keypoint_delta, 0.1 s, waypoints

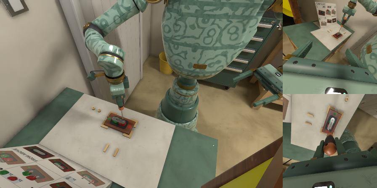R -96 477 388, 0 100 1, -22 -1 97, 33. L 388 404 368, -90 39 -20, -24 -5 97, 110. Base. Camera 709, -1 75 66, 100 1 0

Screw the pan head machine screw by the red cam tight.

R499500501518499518482499479 L501500500 B500500500
